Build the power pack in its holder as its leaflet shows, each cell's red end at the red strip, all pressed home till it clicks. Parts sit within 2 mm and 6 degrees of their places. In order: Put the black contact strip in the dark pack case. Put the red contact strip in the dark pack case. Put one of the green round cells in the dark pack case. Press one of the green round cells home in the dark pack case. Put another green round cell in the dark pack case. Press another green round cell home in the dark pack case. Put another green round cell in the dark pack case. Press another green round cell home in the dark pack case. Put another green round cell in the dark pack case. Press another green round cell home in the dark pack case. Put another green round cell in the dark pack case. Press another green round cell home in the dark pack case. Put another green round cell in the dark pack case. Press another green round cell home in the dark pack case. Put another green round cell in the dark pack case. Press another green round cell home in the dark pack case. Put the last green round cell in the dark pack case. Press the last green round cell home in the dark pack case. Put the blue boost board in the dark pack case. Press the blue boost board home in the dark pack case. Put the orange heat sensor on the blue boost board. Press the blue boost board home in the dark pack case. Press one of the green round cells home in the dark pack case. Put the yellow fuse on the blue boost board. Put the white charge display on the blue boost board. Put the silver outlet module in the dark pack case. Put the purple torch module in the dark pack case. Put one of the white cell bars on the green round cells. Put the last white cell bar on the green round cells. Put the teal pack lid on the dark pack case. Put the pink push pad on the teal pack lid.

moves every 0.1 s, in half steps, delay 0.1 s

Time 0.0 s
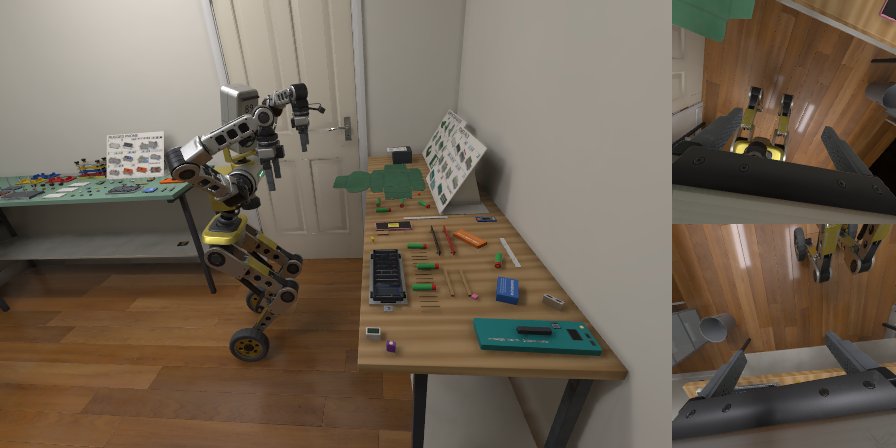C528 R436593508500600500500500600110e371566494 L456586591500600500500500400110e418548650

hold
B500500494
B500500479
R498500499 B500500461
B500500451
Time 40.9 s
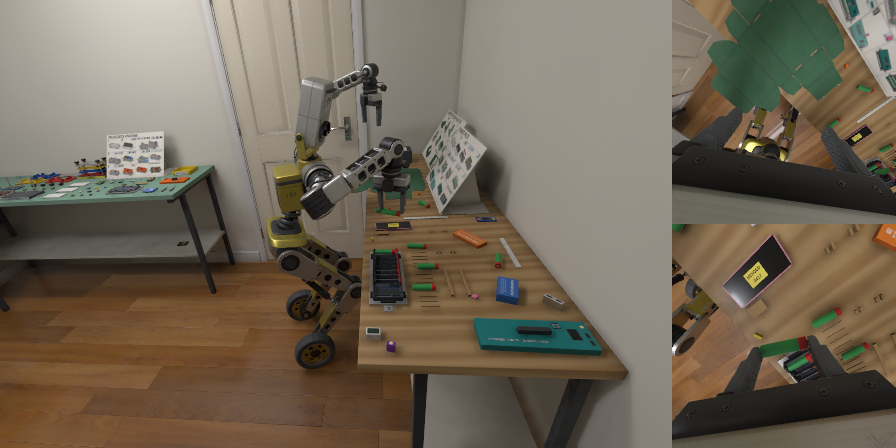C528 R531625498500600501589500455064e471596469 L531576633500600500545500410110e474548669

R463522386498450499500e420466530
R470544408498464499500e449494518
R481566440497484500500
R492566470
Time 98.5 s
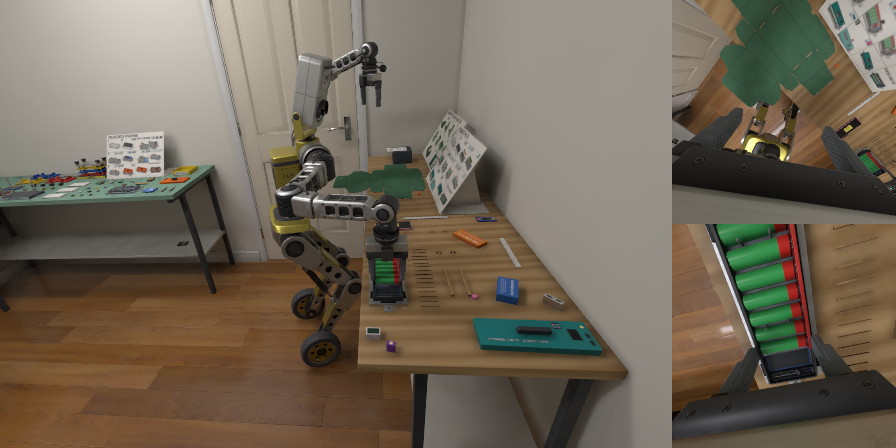C528 R519647438500600500599500489073e454594470 L531556633500600500545500410110e474528669

R494498501
R487496501
R482496502
R479500502
R486504502
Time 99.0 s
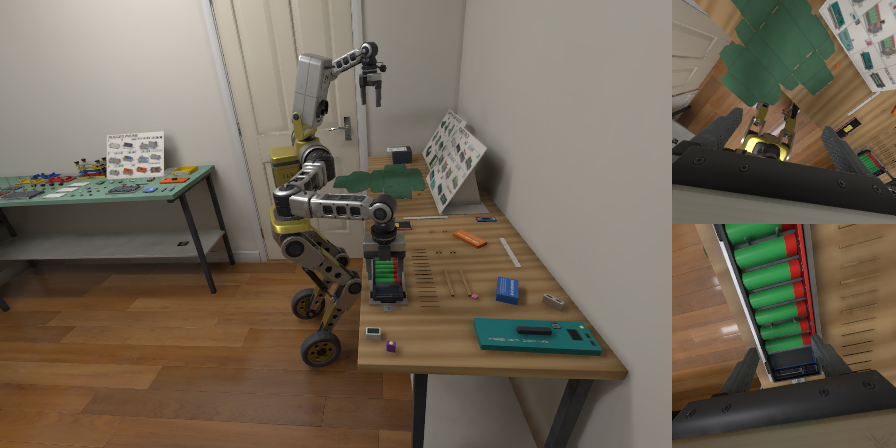C528 R517646438500600500599500489073e452594470 L531556633500600500545500410110e474528669

R494508501
R500512500e503510500
R500514500
R498516499
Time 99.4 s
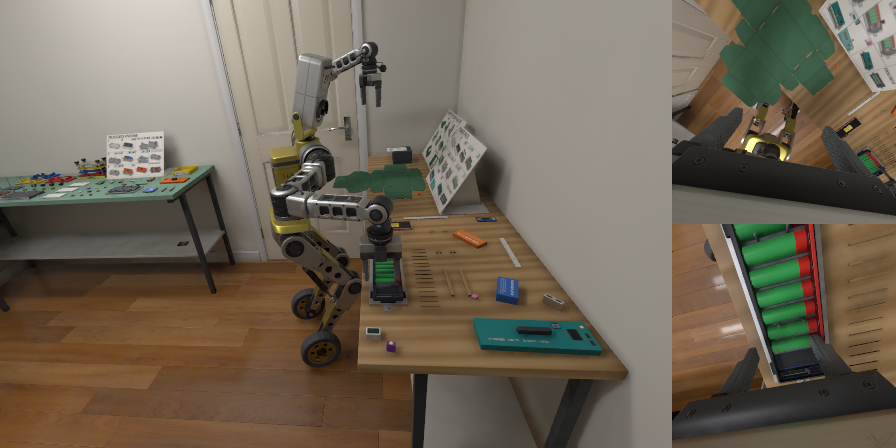C528 R515647438501600500599499489072e450595471 L531556633500600500545500410110e474527669

hold
hold
R498506499
R500496500
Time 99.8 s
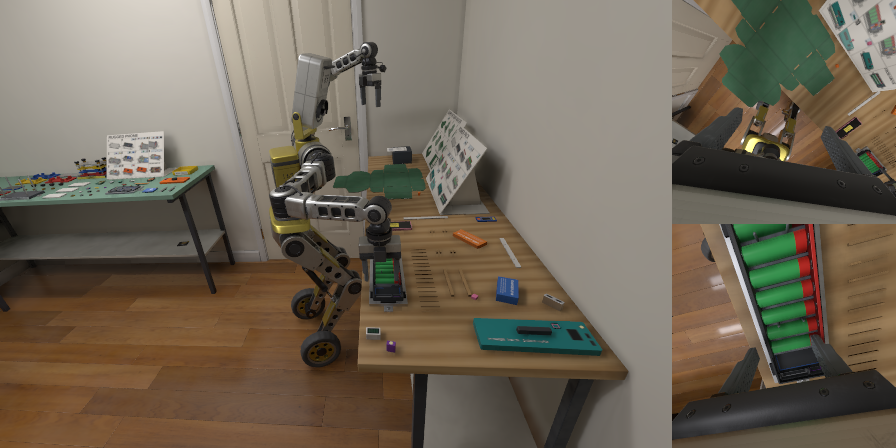C528 R515648438502600499599498489072e450595471 L531556634500600500545500410110e474527669

R500474500
R500452500500500503511
R499442502
R500446500
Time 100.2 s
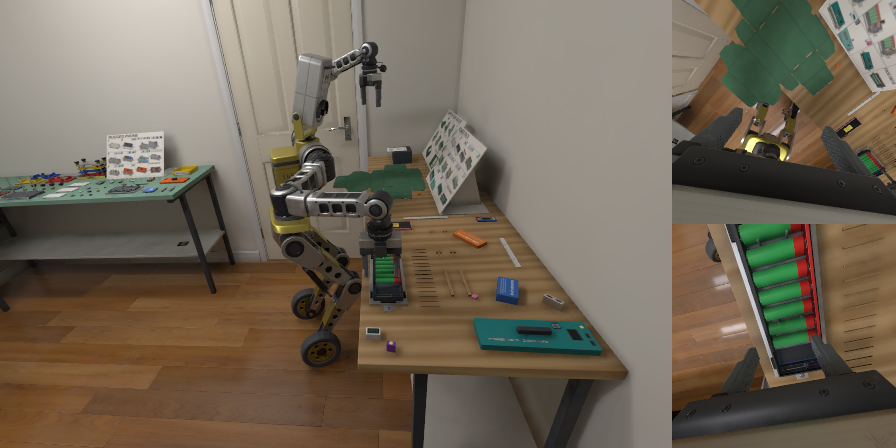C528 R515642438500600500599500489073e451594471 L531556633500600500545500410110e474528669

R500466500
hold
hold
hold
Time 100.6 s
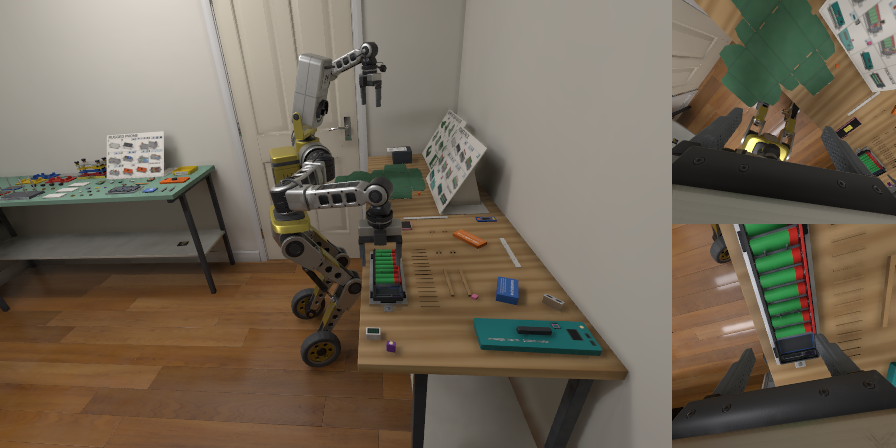C528 R515635439500600500599500489084e451591470 L531556633500600500545500410110e474528669

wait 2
B500500497
B500500491
B500500481
B500500470
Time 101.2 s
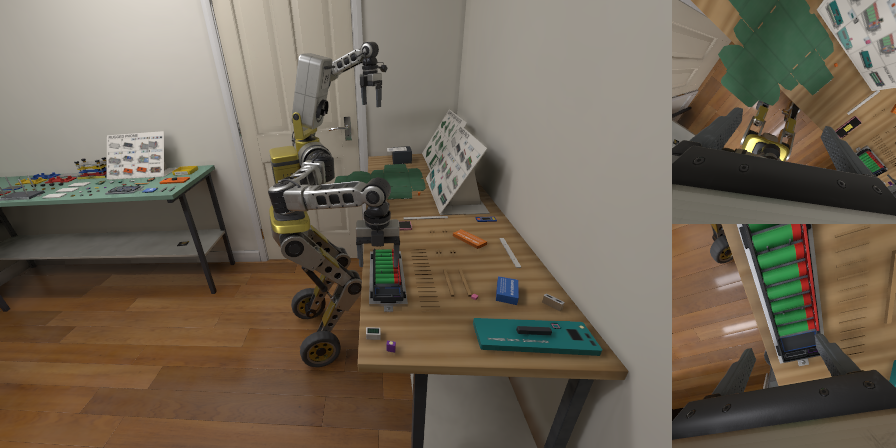C528 R512635437500600500599500487084e450591470 L531556632500600500543500410110e475528669

R498500499 B500500460
R497500498 B500500452
L501500498 B500500444
B500500437
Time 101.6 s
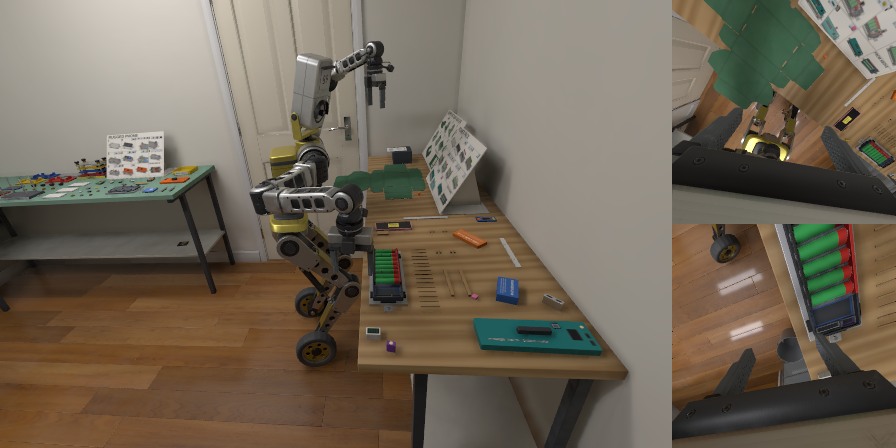C528 R492635430500600500597500475084e436591471 L536556621500600500531500405110e484528666

B500500431
L498500499 B500500426
R497500500500502500500 B500500422
B500500420
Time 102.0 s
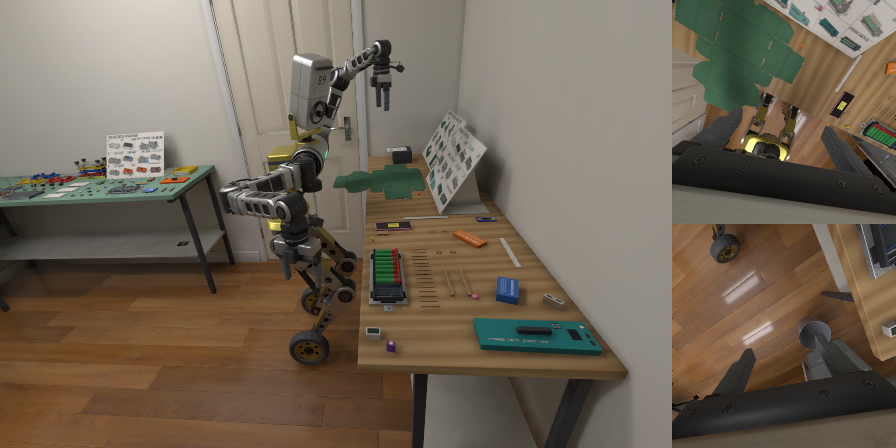C528 R456635425500600500589500455084e412591476 L540556602500600500510500401110e498528657

B500500419
B500500420
B500500422
B500500425
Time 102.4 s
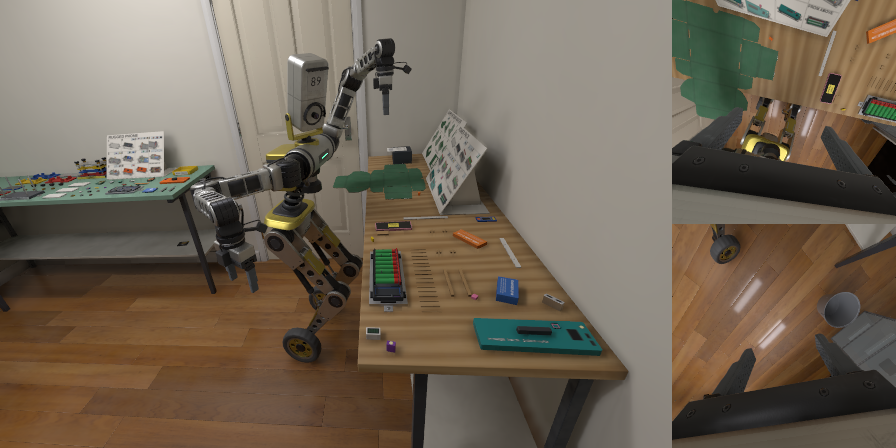C528 R416635428500600500575500434084e385591489 L540556579500600500486500401110e512528643

B500500430
B500500436
B500500442
R503500500 B500500450
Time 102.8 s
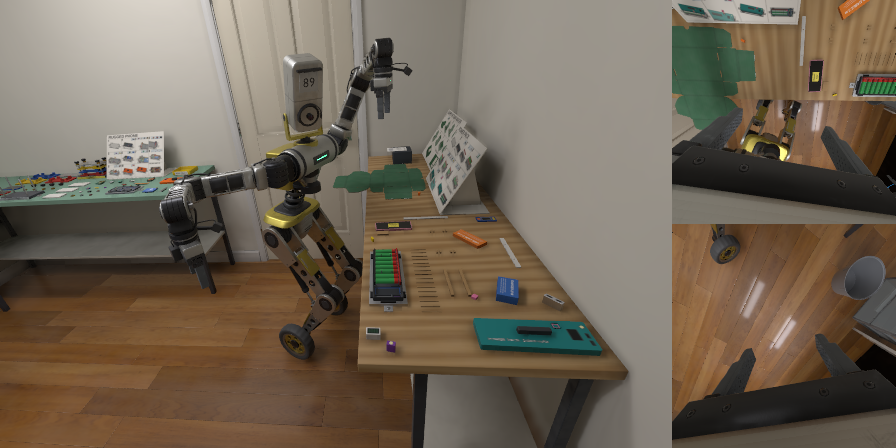C528 R383635439500600500560500420084e364591505 L535556561500600500466500406110e522528628

B500500459
L502500501 B500500468
B500500478
R501500498 B500500488
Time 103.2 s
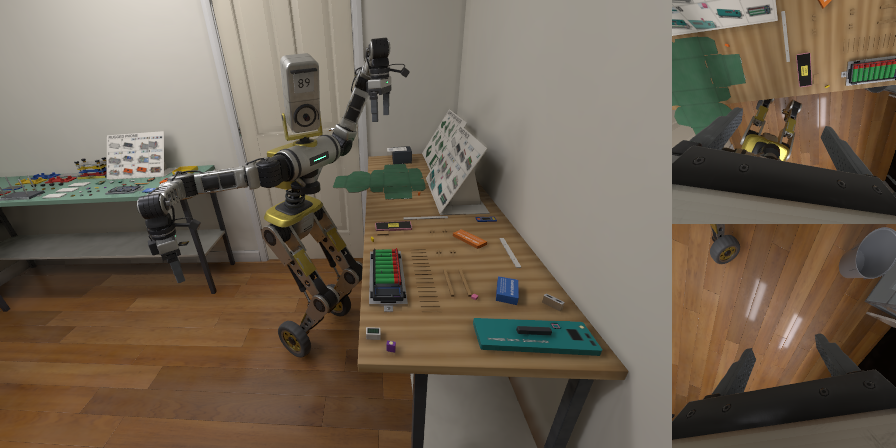C528 R366635447500600500550500414084e354591517 L531556551500600500455500411110e526528619

R504500498500498500500 L502500501 B504500497
B517500500
B533500501
R502500497 B544500500
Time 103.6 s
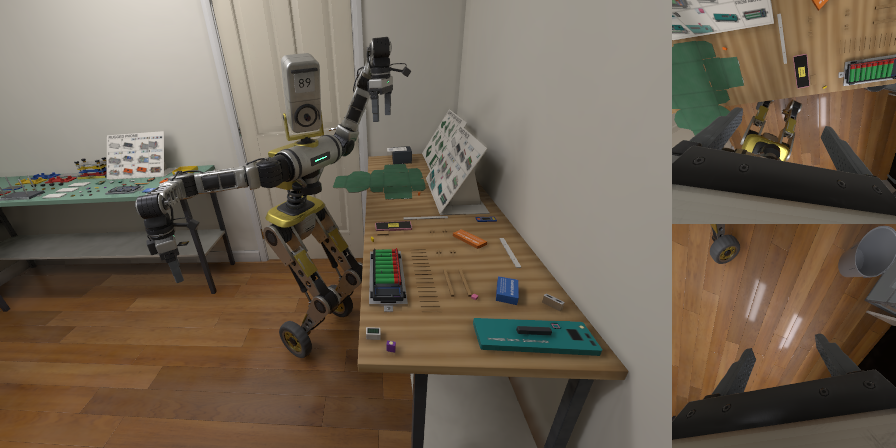C528 R368635445501600500550499413084e355591516 L534556548501600500454500411110e528528616

B545500500
B536500500
B520500500
B505500503
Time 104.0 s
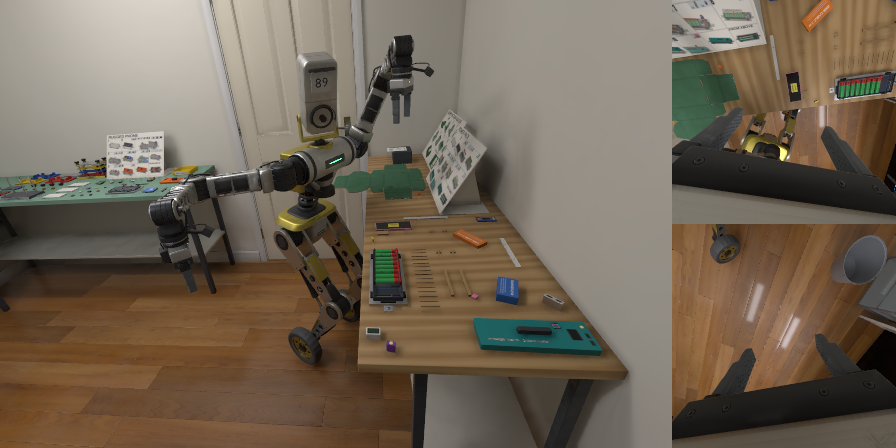C528 R382635434500600500550500414084e368591505 L548556536500600500454500411110e542528604

B498500510
R499500502 B498500520
B500500531
R504500498 B500500541
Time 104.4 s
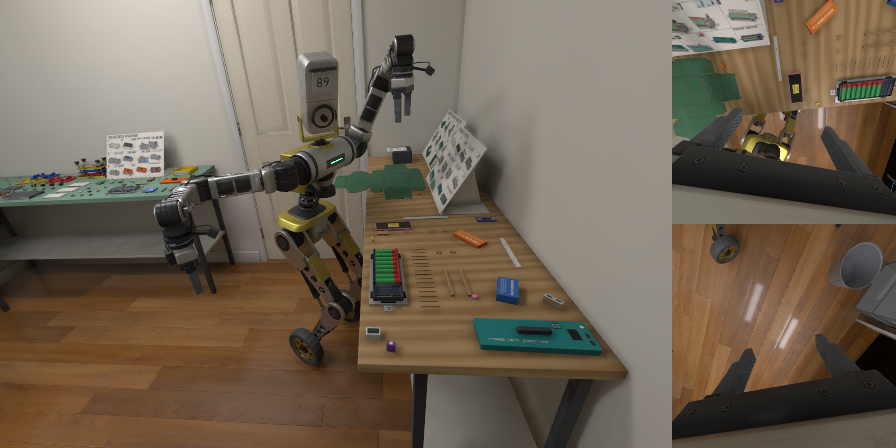C528 R387635431500600500554500416084e372591501 L549556540500600500458500409110e542528606

L500500503 B500500550
B501500557
R503500500 B501500564
B500500570
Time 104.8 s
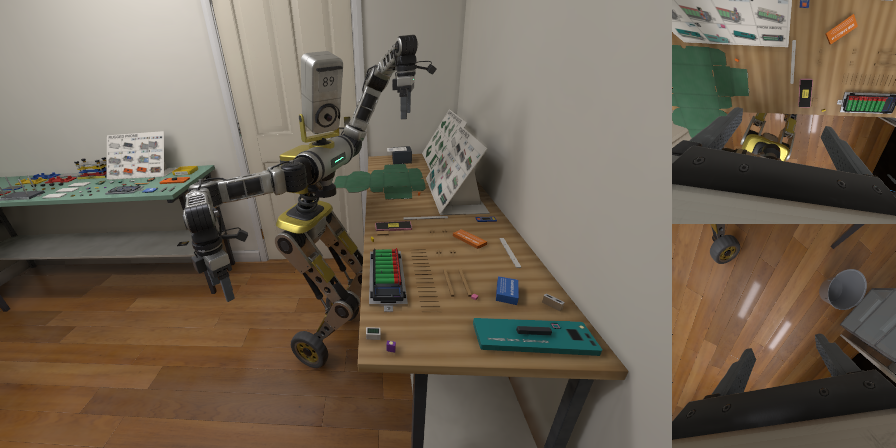C528 R412635420500600500566500425084e384591488 L554556554500600500473500404110e538528617

B500500575
B500500578
B500500580
B500500580
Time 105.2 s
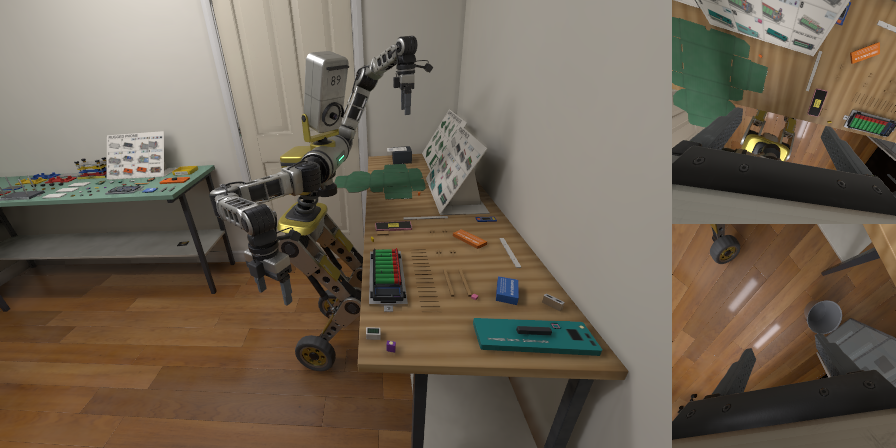C528 R449635412500600500581500442084e406591472 L558556574500600500495500400110e527528632

R500500500 B500500579
B500500577
B500500574
B500500568
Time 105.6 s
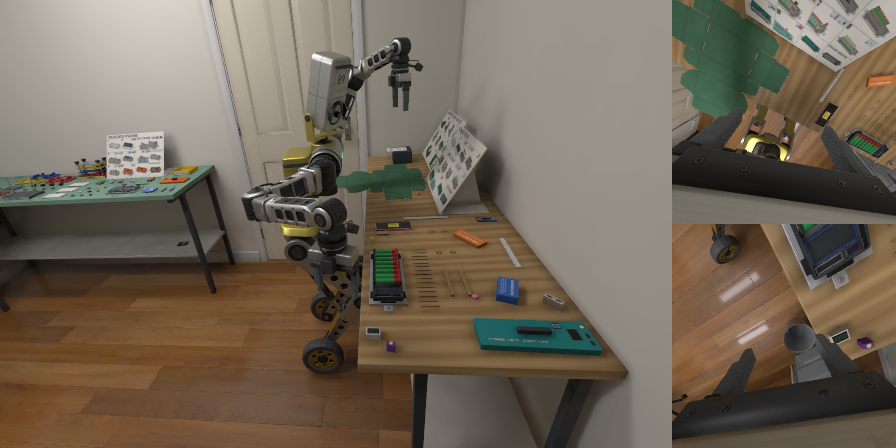C528 R489635413500600500593500463084e433591461 L556556596500600500519500402110e513528645

B500500562
B500500555
R498500499 B500500547
B500500538
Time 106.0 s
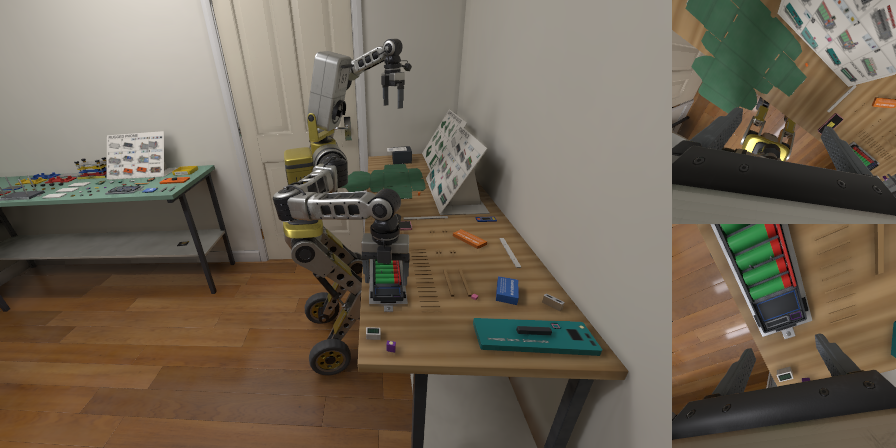C528 R518635420500600500598500480084e456591457 L551556612500600500536500407110e499528653

B500500528
R497500500 B500500518
L501500498 B500500508
R498500499
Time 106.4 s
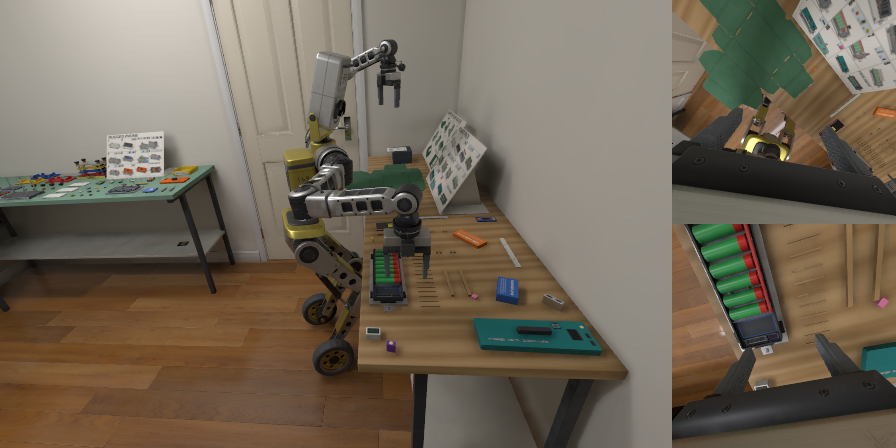C528 R530635424500600500599500488084e466591456 L548556618500600500543500410110e492528655

hold
hold
hold
R515500518500508500500
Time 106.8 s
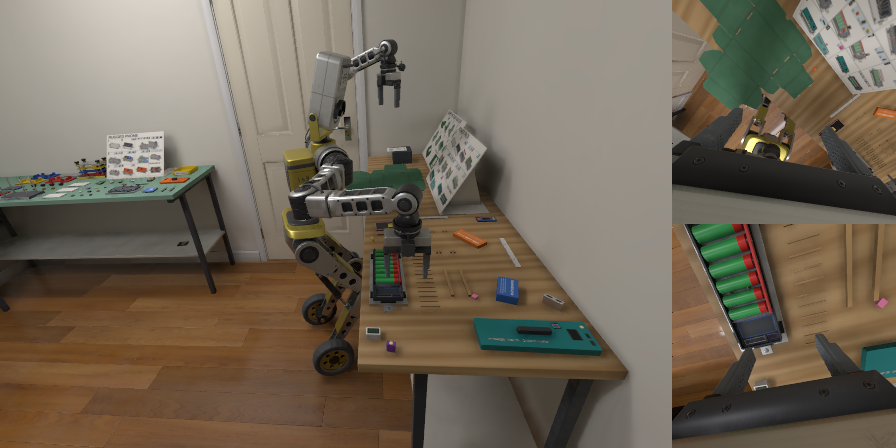C528 R530635424500600500599500488084e466591456 L548556618500600500543500410110e492528655

R535500537497520500500
R560502561496538502500
R576502580496554502500e546500486
R582502589496568502500e562500485
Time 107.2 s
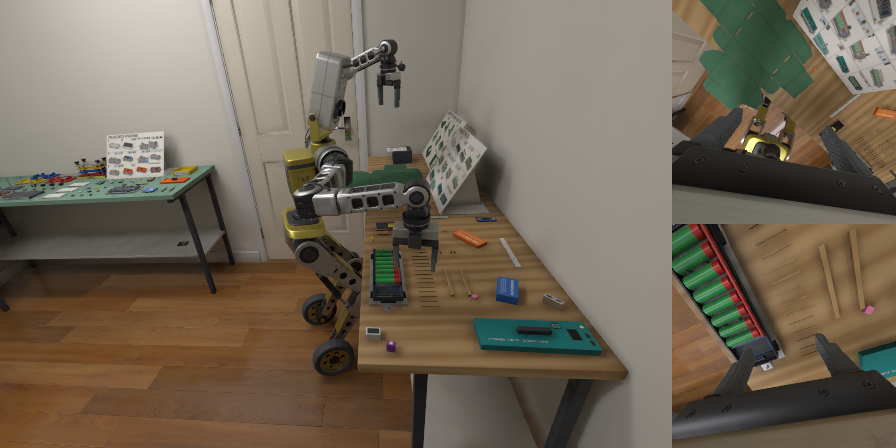C528 R539635434499600498595500467084e470591455 L548556618500600500543500410110e492528655

R583502590495578504500e579502485
R583502590494588505500
R583500590494594505500
R582502592497598505500
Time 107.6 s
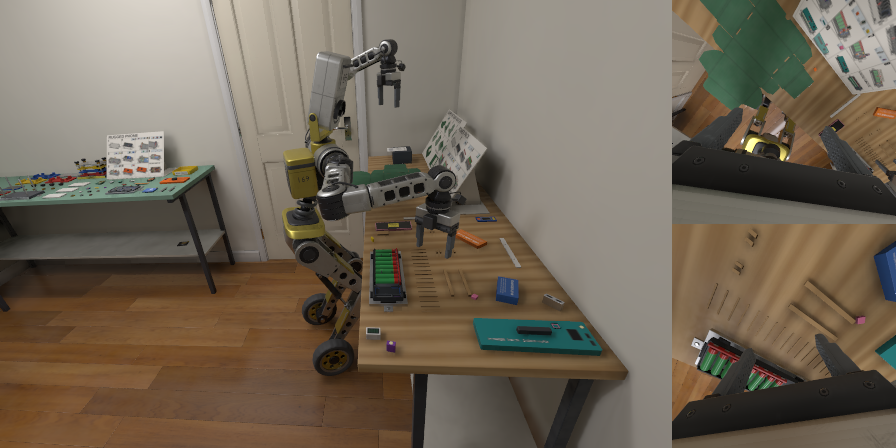C528 R557635453494600496560500420084e486591453 L548556618500600500543500410110e492528655

R581502594498600506500
R579502592499602509500
R580502591499602509500
R582502592501602508500
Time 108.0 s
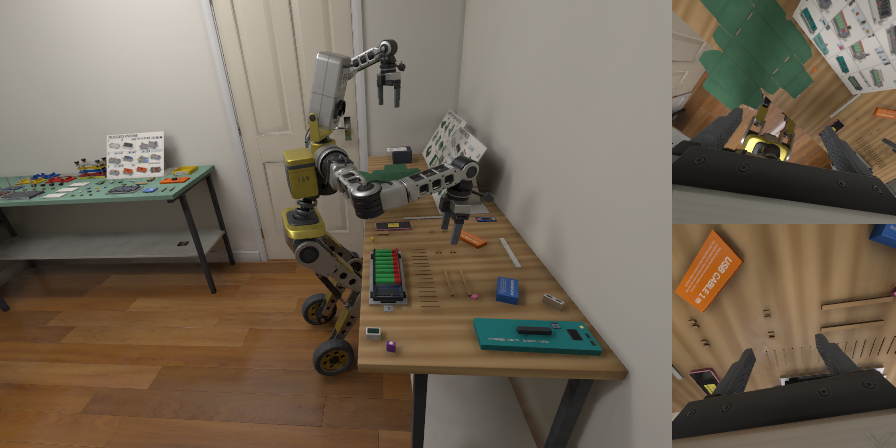C528 R574635473487599502490500401084e510593455 L548556618500600500543500410110e492528655

R584500593503600507500e590510536
R584500596504600505500e582504540
R587502595505598503500e574504545
R587502595507592505500e570506549
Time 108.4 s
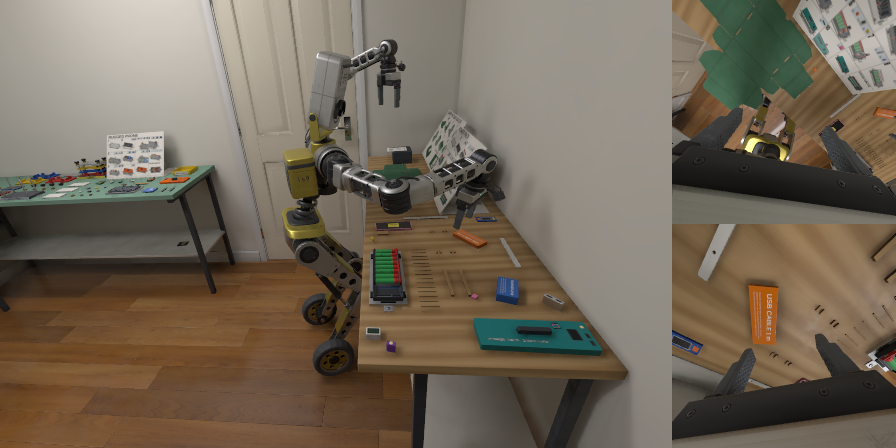C528 R592636494487598514425500434084e530595463 L548556618500600500543500410110e492527655

R590502595506586502500e570502554
R590502595504578501500
R586502590504570501500
R575514577506554499500
